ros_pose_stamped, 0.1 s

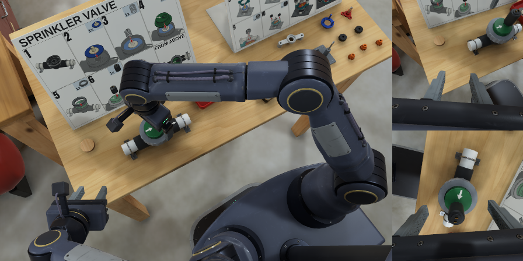R 453 145 118, -1 0 -100, 95 30 0, 104. L 366 353 151, 52 -32 -79, -53 -85 0, 42. Base. Camera 135 213 936, 28 -18 -94, -54 -84 0
right_pose: {position: {x: 0.4535, y: 0.1445, z: 0.1184}, orientation: {x: -0.592, y: -0.806, z: 0.001, w: 0.003}}
right_gripper: {position: 0.1043}
left_pose: {position: {x: 0.3664, y: 0.3528, z: 0.1512}, orientation: {x: 0.910, y: -0.260, z: 0.310, w: 0.089}}
left_gripper: {position: 0.0421}
base: {forward: 0.0000, left: 0.0000, turn_left: 0.000}

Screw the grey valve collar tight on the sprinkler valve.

right_pose: {position: {x: 0.4490, y: 0.1351, z: 0.1588}, orientation: {x: -0.644, y: -0.765, z: -0.019, w: 0.018}}
left_pose: {position: {x: 0.3665, y: 0.3528, z: 0.1511}, orientation: {x: 0.910, y: -0.260, z: 0.310, w: 0.089}}
